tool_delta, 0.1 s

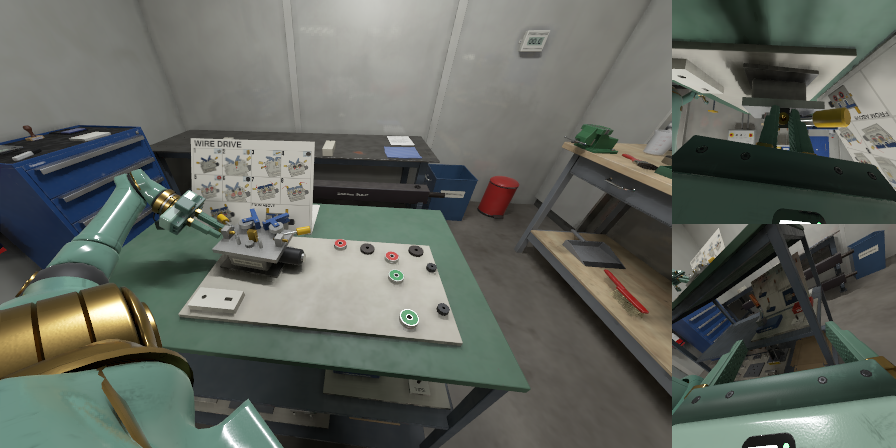R 336 658 -92, -22 7 97, 95 26 19, 110. L -326 381 491, 80 60 -6, 20 -17 97, 14. Base. Head 40 36. Camera 1325, 0 59 81, 100 0 0

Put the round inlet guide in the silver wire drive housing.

R500501500500500500500 L499500502500500500486 E500500
